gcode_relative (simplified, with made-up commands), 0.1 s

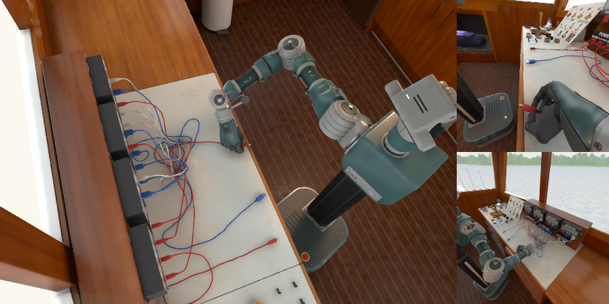R 219 -390 825, -37 37 -85, 67 74 3, 2, tips 18 33 106, 19 57 107, 7 44 72, -10 40 63, -21 39 57. Base. Camera 740 -7 1985, -35 -30 -89, -77 64 8

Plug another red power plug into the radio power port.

G91 G1 X5.9 Y1.6 Z10.1 A-0.1 B-0.3 C0.2 S0.0
M100 (middle) 0.0 0.0 -0.9
M100 (little) 0.2 0.0 -1.1
